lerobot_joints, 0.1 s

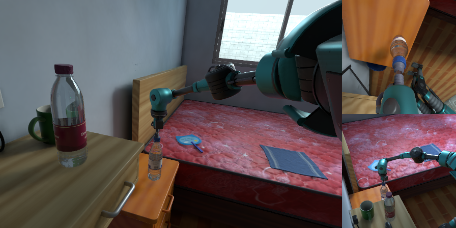R joints 94 61 -96 33 -73 66 29, 458 -547 704, 0 0 -100, -87 -49 0, 0. Torso joints 367. Camera 238 150 1074, 22 -92 -33, -96 -26 9
{"j1.pos": 94.5, "j2.pos": 60.8, "j3.pos": -95.7, "j4.pos": 32.5, "j5.pos": -72.6, "j6.pos": 65.8, "j7.pos": 29.2, "grip.pos": 0, "t1.pos": 367.1}

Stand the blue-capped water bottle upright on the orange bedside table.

{"j1.pos": 92.5, "j2.pos": 59.1, "j3.pos": -95.3, "j4.pos": 29.9, "j5.pos": -71.5, "j6.pos": 64.8, "j7.pos": 27.8, "grip.pos": 0, "t1.pos": 367.2}
